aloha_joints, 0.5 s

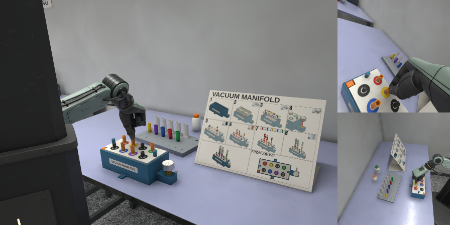R joints 72 -11 114 23 -69 -35, 296 -357 132, 6 -4 -100, 78 -62 7, 0, tips 18 49 149, 22 62 150, 8 52 78, -14 51 70. Torso joints 806. Base. Camera -722 -107 545, 88 -35 -31, -39 -92 -6
[1.251, -0.189, 1.985, 0.396, -1.199, -0.604, 0.00, 0.018, 0.049, 0.149, 0.022, 0.062, 0.150, 0.008, 0.052, 0.078, -0.014, 0.051, 0.070, 0.806, 0.000, 0.000, 0.000]

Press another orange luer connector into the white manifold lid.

[1.146, -0.176, 2.005, 0.393, -1.227, -0.597, 0.00, 0.019, 0.052, 0.148, 0.022, 0.061, 0.150, 0.008, 0.053, 0.086, -0.014, 0.049, 0.077, 0.806, 0.000, 0.000, 0.000]
